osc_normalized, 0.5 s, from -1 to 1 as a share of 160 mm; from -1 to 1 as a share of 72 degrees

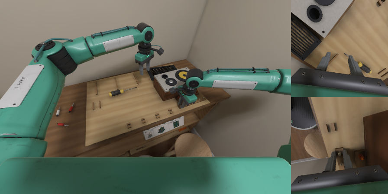R 479 -225 38, 0 0 -100, 94 34 0, 20. L 650 2 167, 0 0 -100, -78 63 0, 52. Base. Head 0 50. Camera 132 -2 538, 63 0 -77, 0 -100 0

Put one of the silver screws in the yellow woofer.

[-0.001, 0.001, 0.001, 0.000, 0.000, 0.000, 1.00, 0.000, 0.000, 0.000, 0.000, 0.000, 0.000, 0.05, 0.000, 0.000, 0.000, 0.000, 0.000]
